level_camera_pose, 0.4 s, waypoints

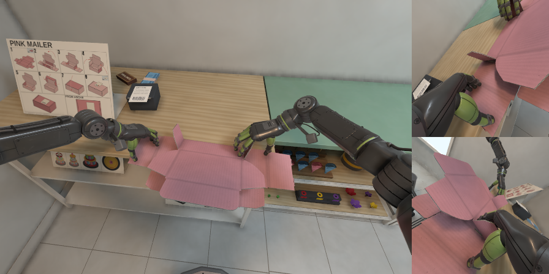R 167 543 419, -20 98 -6, -98 -20 -4, 91, tips 13 -6 123, 29 95 127, 4 105 125, -13 105 121, -28 103 103. L -221 553 434, 2 100 -2, -68 0 -74, 79, tips 19 -3 125, 21 -96 125, 4 -98 125, -12 -96 122, -27 -96 107. Base. Head 7 48. Camera 571, 0 74 67, 100 0 0
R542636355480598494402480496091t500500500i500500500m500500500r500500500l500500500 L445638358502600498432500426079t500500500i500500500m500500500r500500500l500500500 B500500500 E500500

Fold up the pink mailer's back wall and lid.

R541637355480598495402480495085t503500502i494494502m500495500r500495500l500497501 L445639360503600499433501426082t498503499m500499501l500499500
